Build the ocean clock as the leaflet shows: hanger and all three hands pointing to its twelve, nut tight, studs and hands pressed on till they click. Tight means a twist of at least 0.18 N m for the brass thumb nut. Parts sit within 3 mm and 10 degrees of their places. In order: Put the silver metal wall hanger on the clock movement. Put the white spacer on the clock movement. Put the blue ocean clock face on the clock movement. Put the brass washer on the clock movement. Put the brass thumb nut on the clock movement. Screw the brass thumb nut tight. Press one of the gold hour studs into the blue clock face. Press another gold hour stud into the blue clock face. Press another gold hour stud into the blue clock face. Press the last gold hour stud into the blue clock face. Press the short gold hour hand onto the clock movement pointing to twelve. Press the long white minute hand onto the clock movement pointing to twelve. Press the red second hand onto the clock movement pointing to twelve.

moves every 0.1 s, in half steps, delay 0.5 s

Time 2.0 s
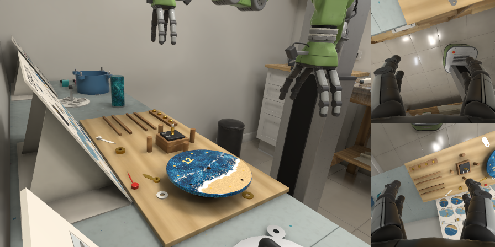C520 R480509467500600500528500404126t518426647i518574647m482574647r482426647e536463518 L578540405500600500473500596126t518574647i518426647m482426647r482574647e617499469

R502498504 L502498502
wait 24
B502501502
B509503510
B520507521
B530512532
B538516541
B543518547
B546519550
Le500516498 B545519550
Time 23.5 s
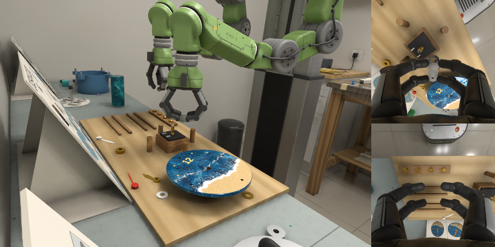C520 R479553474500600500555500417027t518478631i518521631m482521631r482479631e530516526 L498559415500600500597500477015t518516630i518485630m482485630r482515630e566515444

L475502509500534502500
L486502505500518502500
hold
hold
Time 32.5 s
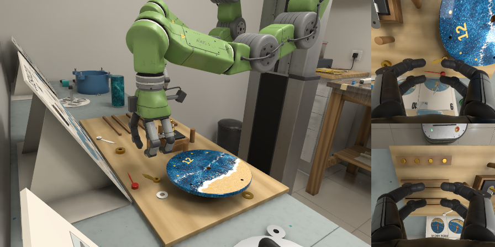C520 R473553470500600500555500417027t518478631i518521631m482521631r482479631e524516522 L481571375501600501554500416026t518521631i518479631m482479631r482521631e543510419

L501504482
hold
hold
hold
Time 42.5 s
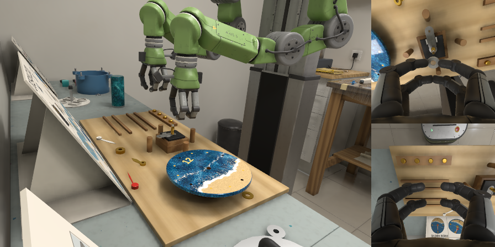C520 R473553470500600500555500417027t518478631i518521631m482521631r482479631e524516522 L498562424500600500468500595016t518516631i518484631m482494630r482506630e572510448

L500514500498500500500
L502516500
L502516500
L502512500
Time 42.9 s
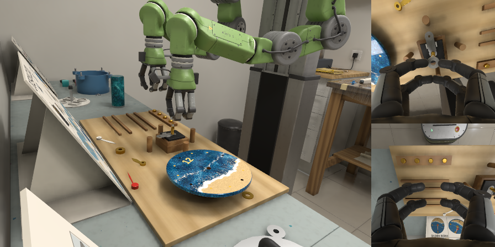C520 R473553470500600500555500417027t518478631i518521631m482521631r482479631e524516522 L496562424500600500468500595016t518516631i518484631m482494630r482506630e569509447

L502510502
L502506502
L500504502
L500504500
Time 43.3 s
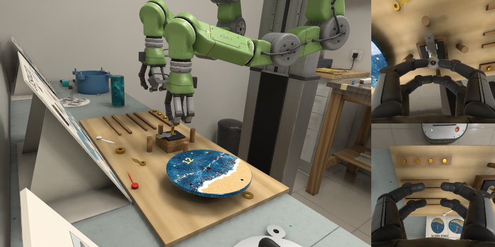C520 R473553470500600500555500417027t518478631i518521631m482521631r482479631e524516522 L496566423500600499468501595016t518516631i518484631m482494630r482506630e569511447

L502506500
L502514500
L502524500
L502526502
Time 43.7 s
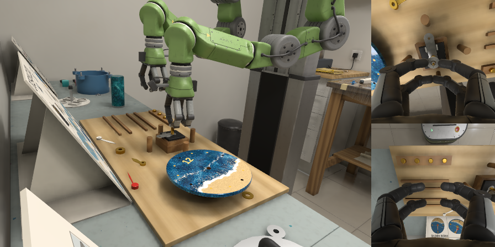C520 R473553470500600500555500417027t518478631i518521631m482521631r482479631e524516522 L496568424500600499468501595016t518516631i518484631m482494630r482506630e569512447

L502520502
L502512500
L502502500
Lt500496499
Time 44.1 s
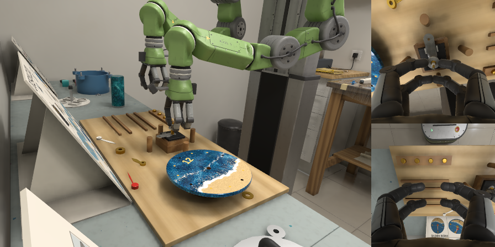C520 R473553470500600500555500417027t518478631i518521631m482521631r482479631e524516522 L496572423500600499468501595016t518516631i518484631m482494630r482506630e569513447

hold
hold
Lt500497499i500505498m500504498r500496498
Lt500499499i500502499m500501499r500499499
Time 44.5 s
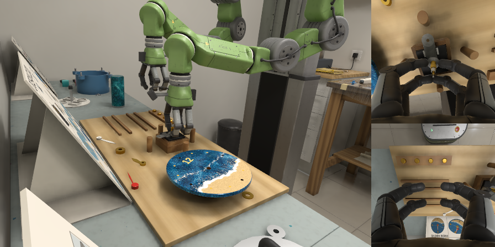C520 R473553470500600500555500417027t518478631i518521631m482521631r482479631e524516522 L496574423500600499468501595016t518516630i518484631m482494630r482506630e570514447

Lt500501500i500499500m500499500r500501500
Lt500502500m500499500r500501500
Lt500503500i500497500m500498500r500502500
Lt500503500i500497500m500498500r500502500
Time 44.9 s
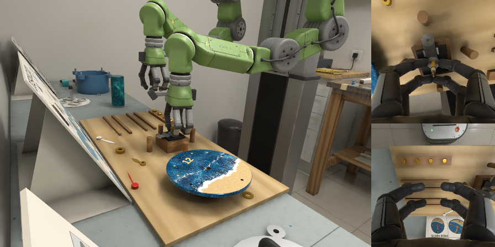C520 R473553470500600500555500417027t518478631i518521631m482521631r482479631e523516522 L496574423500600499468501595016t518516631i518484631m482494630r482506630e570514447

Lt500505500i500494500m500493500r500507500
Lt500505500i500493500m500487500r500513500
Lt500502500i500496500
Li500499500
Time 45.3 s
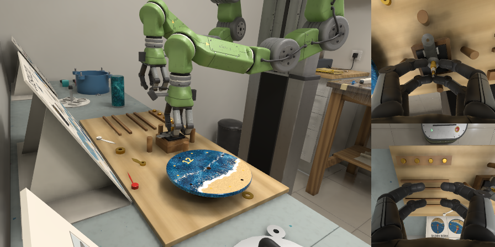C520 R473553470500600500555500417027t518478631i518521631m482521631r482479631e523516522 L496574423500600499468501595020t518518631i518482631m482492631r482508631e570514447

Li500502500
hold
Li500502500
hold
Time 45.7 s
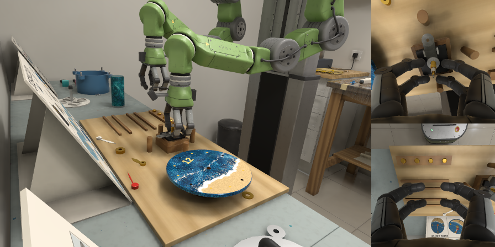C520 R473553470500600500555500417027t518478631i518521631m482521631r482479631e524516522 L496574423500600499468501595031t518523631i518476631m482481631r482519631e570514447

hold
L502472500
R504498498t500501500i500499500m500499500r500501500 L502444498500502500500
R515498483500494500500 L505426480500510500500t500497499i500504499m500504499r500496499
R528498463500486500500e503490488 L510424458500522498500t500498500i500501500m500501500r500499500e492484494
R541498440500478500500e503480480 L514446431500544498500t500498499i500503499m500503499r500497499e483488475
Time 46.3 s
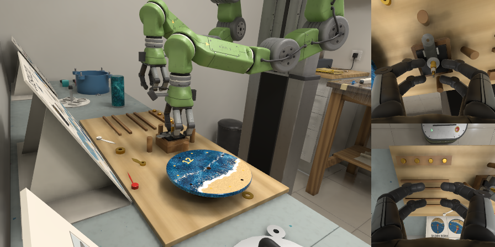C520 R473553470500600500555500417027t518478631i518521631m482521631r482479631e524516522 L496574423500600499468501595028t518522631i518478630m482479631r482521631e570514447

R552498425500472500500 L515476411502564498500t500500501i500499500m500499500r500501500
R558500419498470500500 L517494403502572498500
R559500417498470500500 L519498401500572500500i500499501
R558498419498470500500 L519496403498572502500
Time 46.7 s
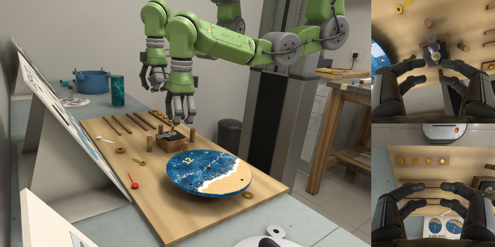C520 R477553464500600501561500421025t518479631i518521631m482521631r482479631e524515520 L497558417499600499480501598024t518520630i518480630m482481630r482519630e569510446

R558498419498470500500 L519498405498572500500
R560498419498470500500e505480448 L517498405498572500500e479514449
R558502419498470500500e507478446 L517500405498572500500e488512469
R556512421498470500500 L517506405498572500500
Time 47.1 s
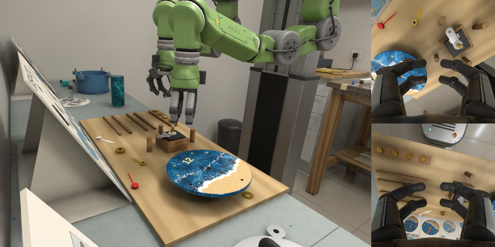C520 R489553446500600501577501437025t518479631i518520631m482520631r482480631e524513512 L501557396500600501533499594024t518520631i518480630m482480630r482520630e565509437

R554522423498470500500 L517512407498572500500
R552538427496468500500 L517522409498574502500
R548548432496470500500 L517534413498572500500
R543548440496474500500 L514538419498568500500
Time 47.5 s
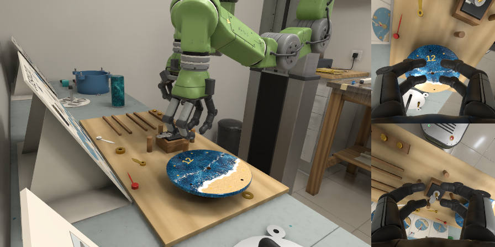C520 R500554431500600501588501453025t518479631i518520631m482520631r482480631e525509501 L504557377500600500573500569024t518520631i518480631m482480630r482520630e561511427

R537544450496476500500 L512536427498562502500
R528532463496484500500 L511528447498542502500
R519520477498492500500 L508518464496520502500
R509510490e501496488 L503508484496508502500e497506488
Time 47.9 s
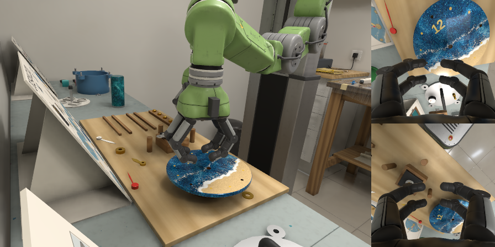C520 R513563412500600501597501477025t518479631i518520631m482520631r482480631e528509488 L509564354501600501599499514024t518520631i518480631m482480630r482520630e558511414

Re498504498 Le498506496
L500498506498500500500
hold
hold
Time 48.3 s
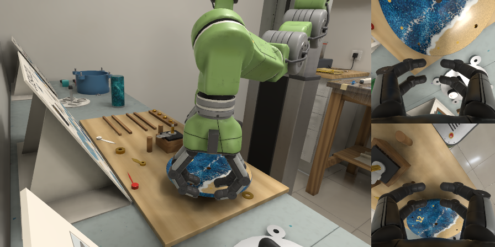C520 R518569405500600501599501487025t518479631i518520631m482520631r482480631e530509481 L511569343500600501599500488024t518520631i518480631m482480630r482520630e556509405

hold
hold
hold
hold
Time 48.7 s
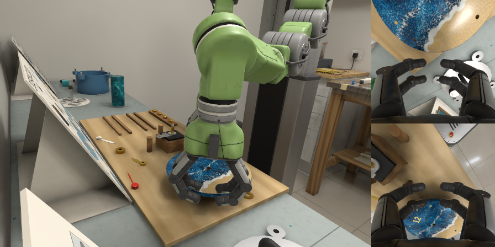C520 R519570404500600501599500487025t518479631i518520631m482520631r482480631e530510481 L511570342500600500599500487024t518520631i518480631m482480630r482520630e556510405

hold
hold
R500498504 L500496504
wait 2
L500498504
hold
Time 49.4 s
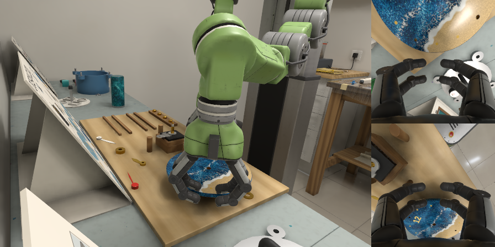C520 R519570404500600500599500487025t518479631i518520631m482520631r482480631e530510481 L511569342500600500599500487024t518520631i518480631m482480630r482520630e556511405

L502500504
R502508504 L504508504
R502518506498500498500 L504516506
R502524506 L504524506
R500526504 L502526504
R500522504 L500520502
R500516502 L500514504
R500508496 L501506510
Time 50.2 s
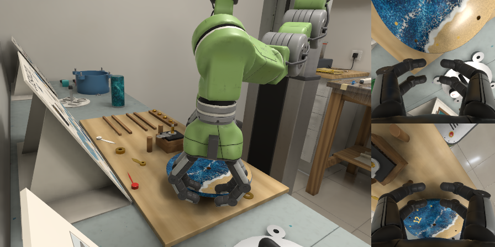C520 R519572405500600500599500487025t518479631i518520631m482520631r482480631e530511481 L511572343500600500599500487024t518520631i518480631m482480630r482520630e557511406

R501500490 L503500516
R501498490 L503498516
R498496494 L503498514
R498496496
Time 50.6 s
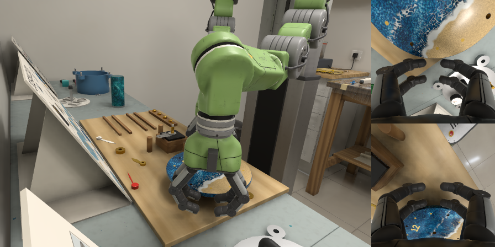C520 R519577405501600500599499487025t518479631i518520631m482520631r482480631e530512482 L511577343500600500599500487024t518520631i518480631m482480630r482520630e557513406

Lt500500499
hold
Li500500499
hold
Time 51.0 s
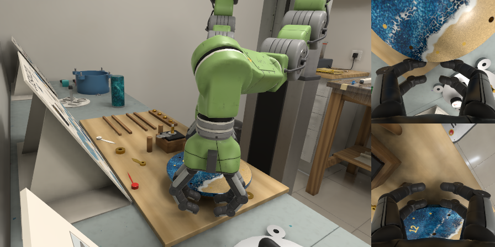C520 R519577403501600500599499487025t518479631i518520631m482520630r482479631e530511480 L511577345500600499599500487025t518520631i518480631m482480630r482520630e558514408

hold
R498490496 L502498508
R498486496 L501492510
R498480498 L501486510
R498472502 L501482512500500500500
R491464510500498502500 L499472522500498500500
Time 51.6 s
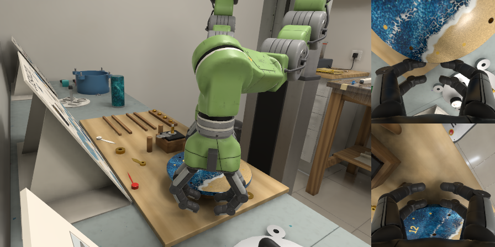C520 R519578403501600500599499487025t518479631i518520631m482521631r482479631e530511480 L511577345500600500599500487025t518520630i518479630m482480630r482520630e558514408

R483458519500494502500 L498464530500494500500
R471458526498484500500 L504466536500484500500
R458464530498474500500 L512470539502474500500t500501500
R454466530500470500500 L514472541502470498500e513508525
